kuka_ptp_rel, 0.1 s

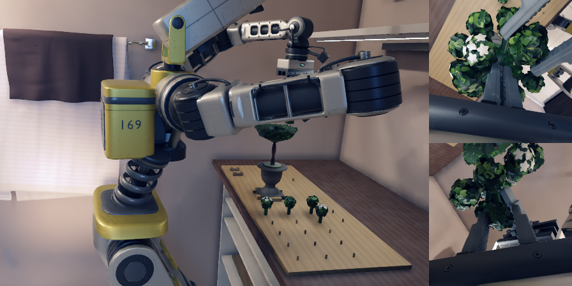R joints 112 48 -103 116 -35 17 155, 427 20 1144, 21 94 -28, -92 29 28, 34. L joints 126 23 -103 88 -57 94 -11, 427 74 1122, 0 0 -100, -96 -29 0, 4. Torso joints 387. Base. Camera -163 -886 1255, 33 91 -25, 94 -33 6

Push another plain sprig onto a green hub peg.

R: PTP_REL {A1 -0.04, A2 -0.07, A3 -0.09, A4 0.07, A5 -0.05, A6 -0.19, A7 -0.02}
R: GRIP(32.5)
L: GRIP(0.0)
